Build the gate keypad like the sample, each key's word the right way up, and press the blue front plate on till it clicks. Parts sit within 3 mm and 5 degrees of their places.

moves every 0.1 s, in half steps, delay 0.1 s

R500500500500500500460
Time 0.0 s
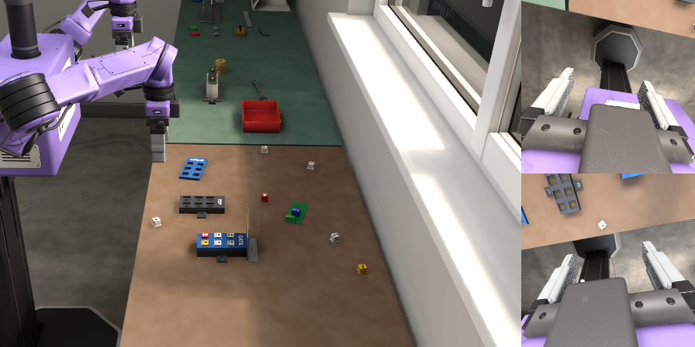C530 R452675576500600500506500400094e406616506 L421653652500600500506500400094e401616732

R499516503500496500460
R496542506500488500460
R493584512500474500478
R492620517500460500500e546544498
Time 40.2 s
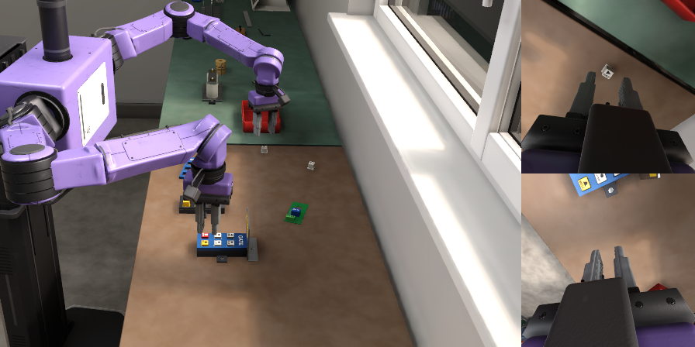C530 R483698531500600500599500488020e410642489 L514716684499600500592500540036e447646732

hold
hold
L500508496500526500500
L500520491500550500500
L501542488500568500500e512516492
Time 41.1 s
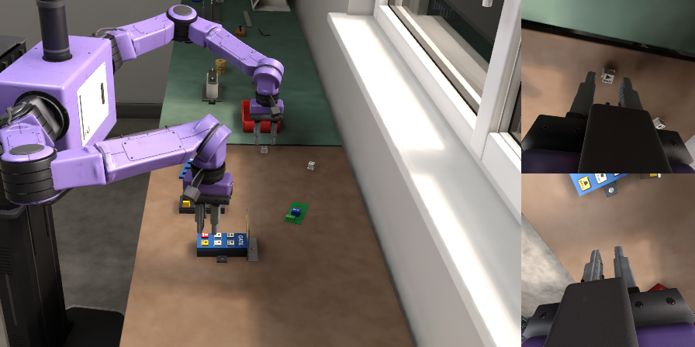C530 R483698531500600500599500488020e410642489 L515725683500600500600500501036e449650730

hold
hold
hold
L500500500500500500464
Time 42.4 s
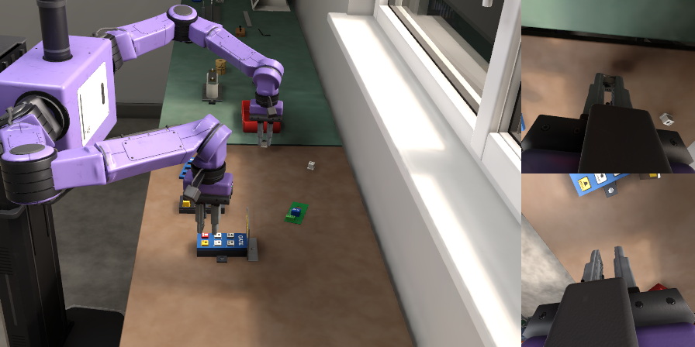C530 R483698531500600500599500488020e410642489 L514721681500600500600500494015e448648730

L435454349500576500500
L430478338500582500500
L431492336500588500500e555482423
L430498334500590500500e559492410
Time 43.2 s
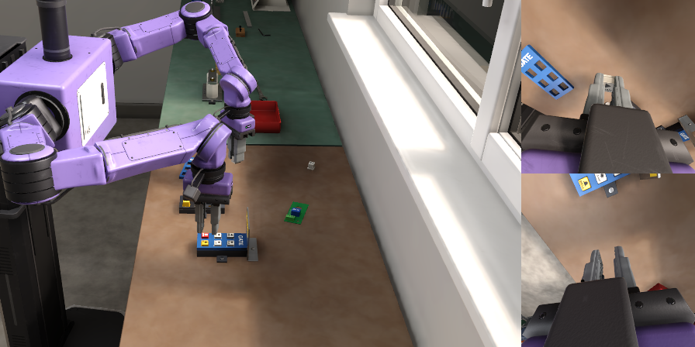C530 R483698531500600500599500488020e410642489 L493711631500600501556500417015e463639707

L431516340498576501500
L446534371498560501500
L461546408498542501500
L481540449
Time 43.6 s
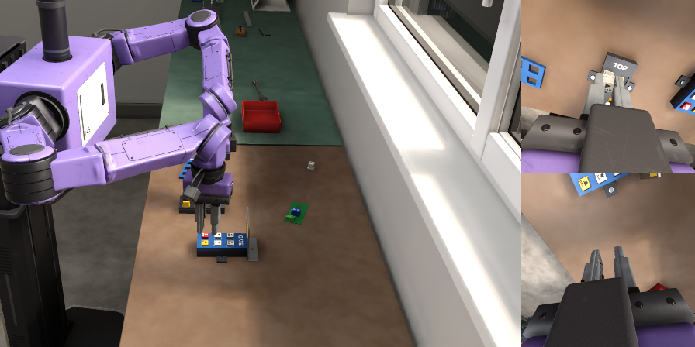C530 R483698531500600500599500488020e410642489 L481715603500600501512501401015e470641682

hold
L499506494497502499500
hold
L500500500
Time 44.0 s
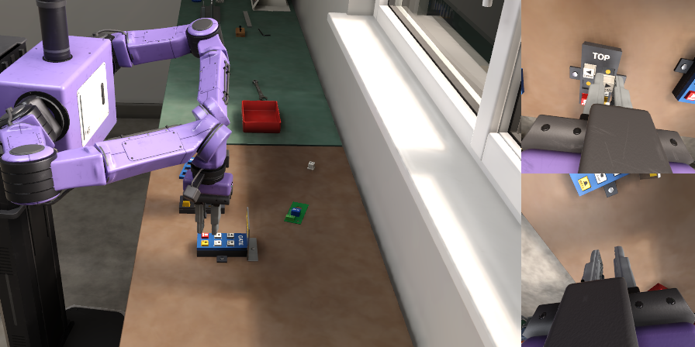C530 R483698531500600500599500488020e410642489 L479719599500600500506500400015e470643680

hold
L501508502
L503520501
L503530501
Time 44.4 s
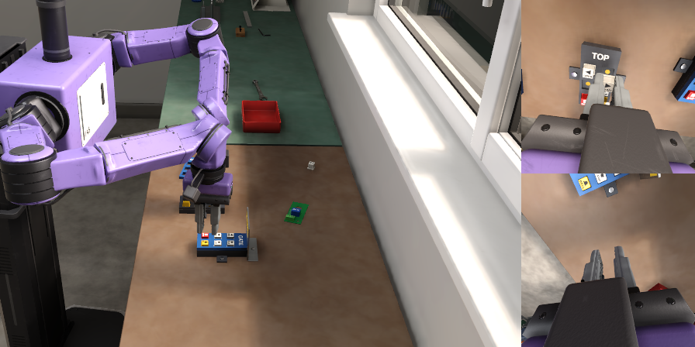C530 R483698531500600500599500488020e410642489 L479719599500600500506500400015e470643680

L500536500
L500530500
hold
hold
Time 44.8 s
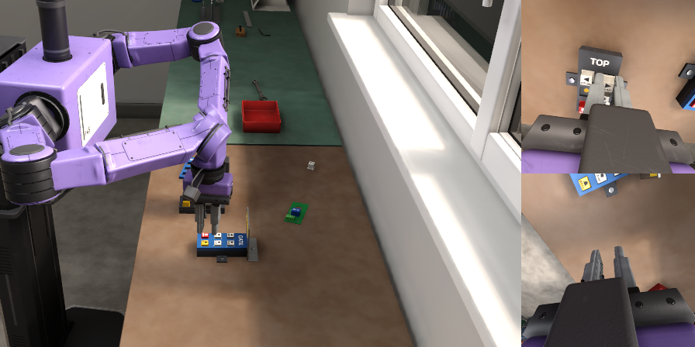C530 R483698531500600500599500488020e410642489 L480724599500600500506500400015e471646679

hold
L500500500
hold
L500500500500500500510
L500500500500500500505
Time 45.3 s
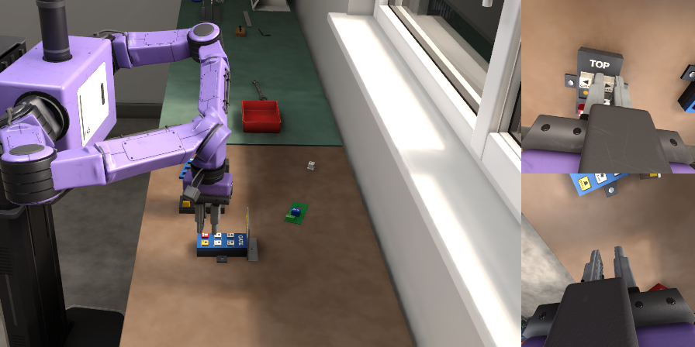C530 R483698531500600500599500488020e410642489 L480725599500600500506500400020e471646679

hold
hold
L501496502
L502470504500496500500
L511444510500486500500
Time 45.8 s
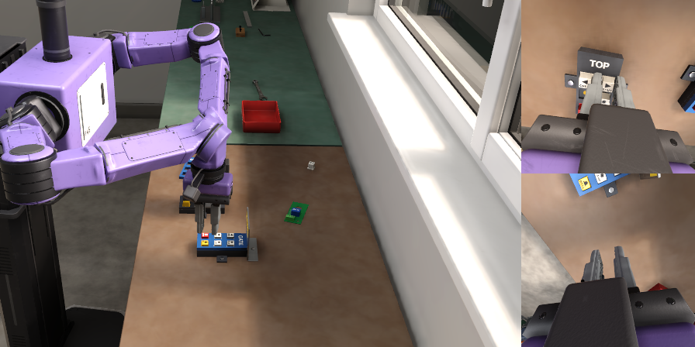C530 R483698531500600500599500488020e410642489 L480724599500600500506500400020e471645679

L542428538500462500500
L578432572500434500500
L610450601500410500500
L625468616500396500500
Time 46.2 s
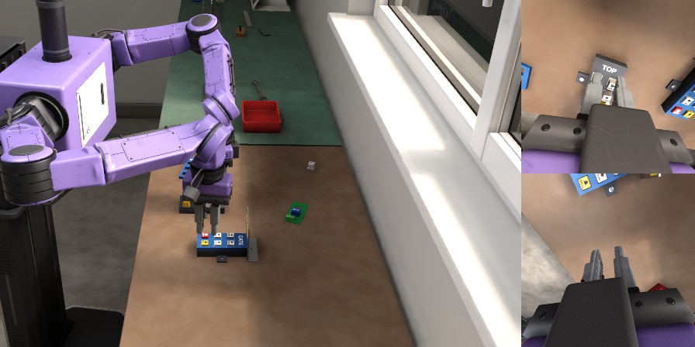C530 R483698531500600500599500488020e410642489 L490713608500600500536500407020e469640688

L630486620501386502500
L630494620500380500500
L630498620502378499500
L630500620502376499500
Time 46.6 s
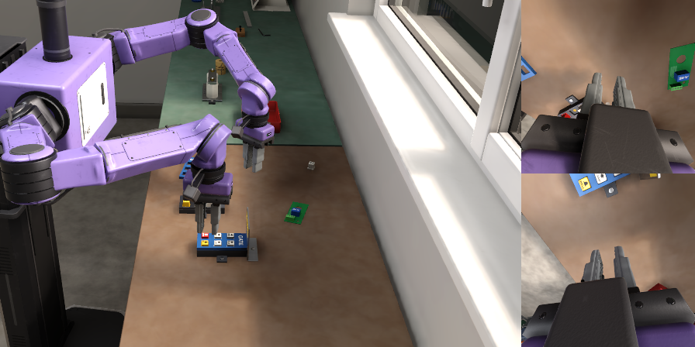C530 R483698531500600500599500488020e410642489 L511711627500600499586500449020e467642698

L631502622502378499500
L631504622500380500500
L631508619502388499500
L627512615502396499500
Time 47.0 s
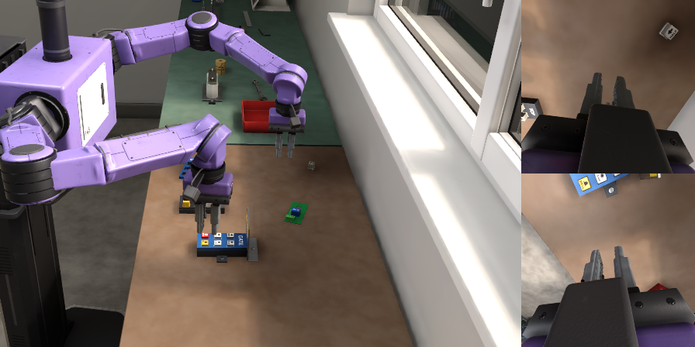C530 R483698531500600500599500488020e410642489 L533711647499600499599501515020e467645699

L605522596502416499500
L581528573501438497500
L546524542501466497500
L523514520501484497500
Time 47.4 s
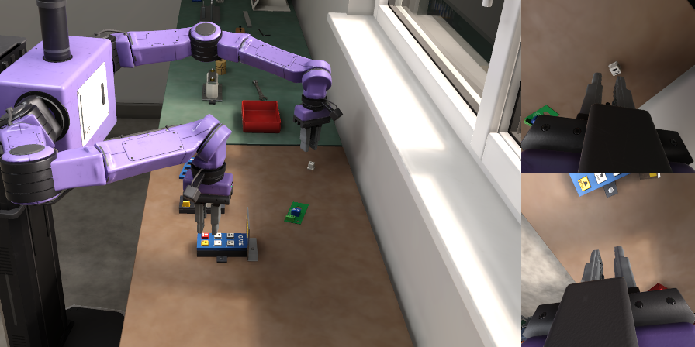C530 R483698531500600500599500488020e410642489 L548715661499600500584501554020e470651691

hold
hold
hold
hold
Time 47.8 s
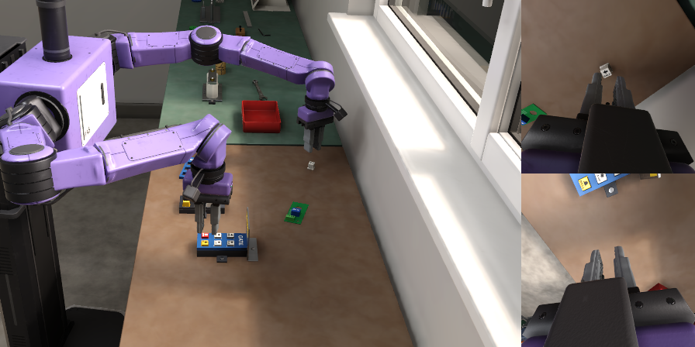C530 R483698531500600500599500488020e410642489 L549716662500600500583500555020e470651691

L501504497496480495516
L502510495491456491500
L502518495487430486500
L502524495485418483500
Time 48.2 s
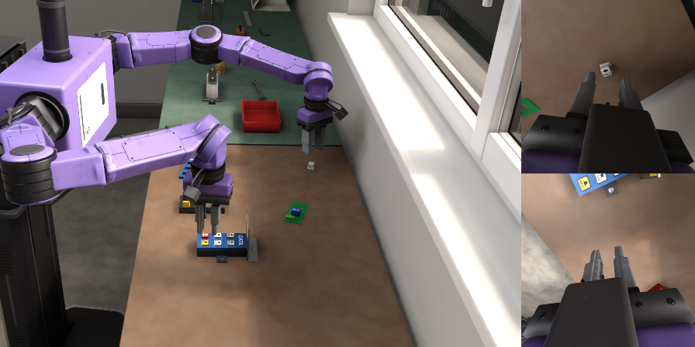C530 R483698531500600500599500488020e410642489 L549717661504600497571499570036e469652695

L502536495485420483500e488528554
L501548493488432484500e487530544
L502552495493454490500e493530523
L501546497e498522505
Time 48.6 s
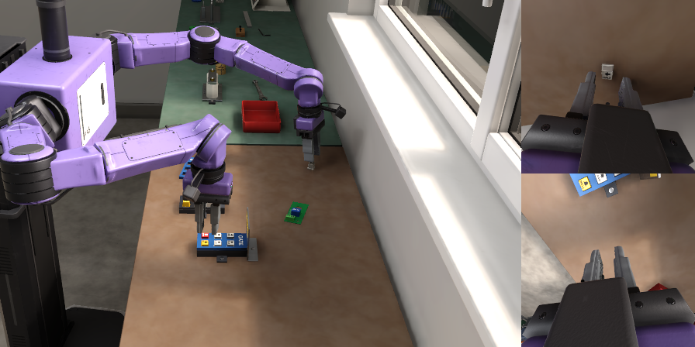C530 R483698531500600500599500488020e410642489 L549724660515599494538500592036e467656702

L500530500499492498500
hold
hold
hold
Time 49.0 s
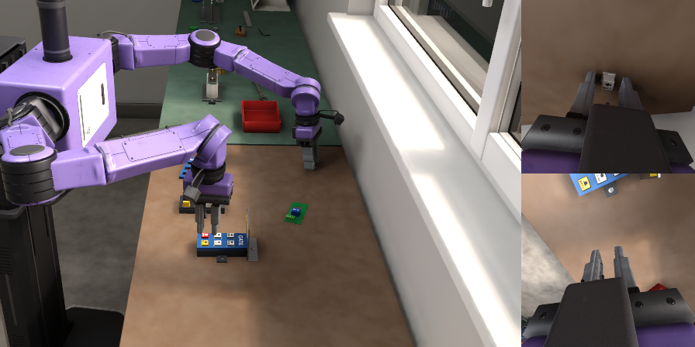C530 R483698531500600500599500488020e410642489 L549728660516599494535500594036e467658702

L500500500500500500464
hold
hold
hold
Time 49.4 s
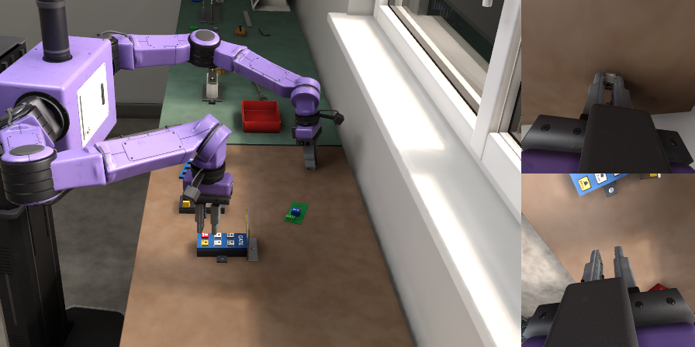C530 R483698531500600500599500488020e410642489 L549728660516599494535500594015e467658702

L500496500
L497470499500506500500
L490440494500518500500
L459418473500548500500
L421414445500582500500
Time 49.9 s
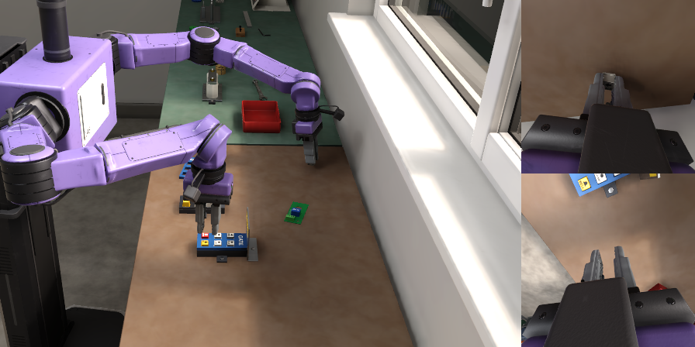C530 R483698531500600500599500488020e410642489 L548721659516598493543500590015e467654704

L388432422500610500500
L372454412500624500500
L369478409501630502500
L371492410501632502500
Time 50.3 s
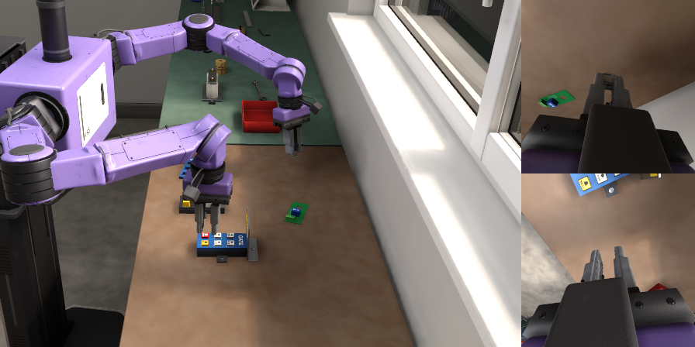C530 R483698531500600500599500488020e410642489 L529711646509598485589499546015e463648711

L372498412499632503500
L375500413499632503500
L375500413499632503500
L375500413501632502500e517490461
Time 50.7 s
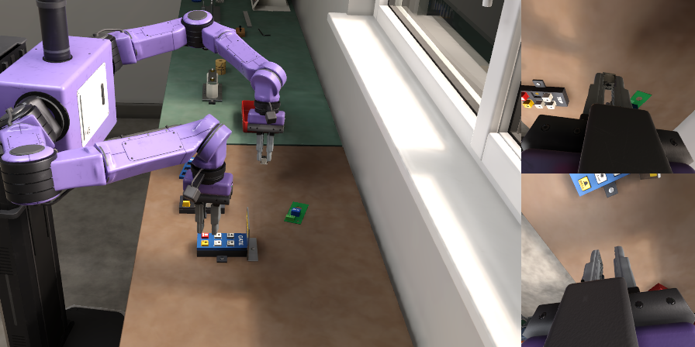C530 R483698531500600500599500488020e410642489 L509711632496599483596499473015e463646710

L371502410501632502500e522492448
L368504408501630502500
L364508405499628503500
L365516407499622503500
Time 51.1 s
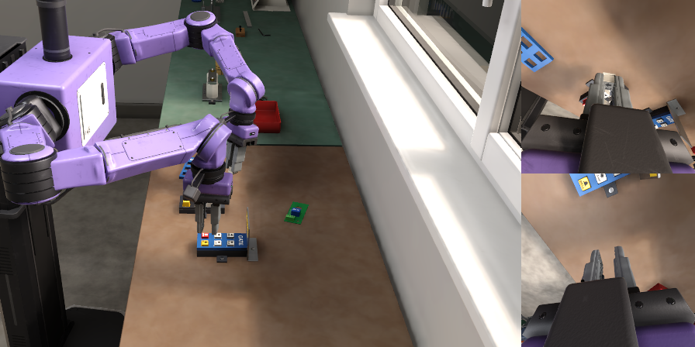C530 R483698531500600500599500488020e410642489 L487712617486599491553500415015e467644700

L386532423498598501500
L419542445500570500500
L456536472500538500500
L481520489
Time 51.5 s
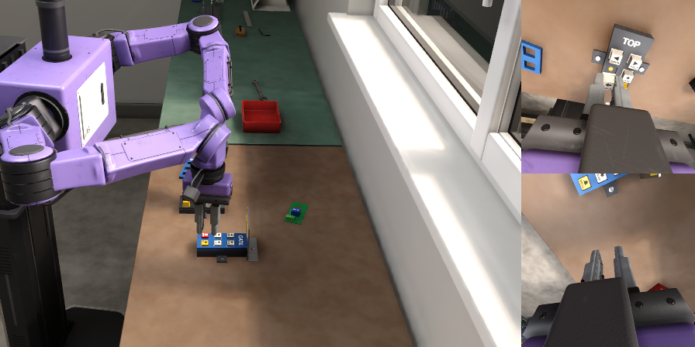C530 R483698531500600500599500488020e410642489 L472716607483599499510500401015e469644690

L496508497498506501500
hold
L500500500
hold
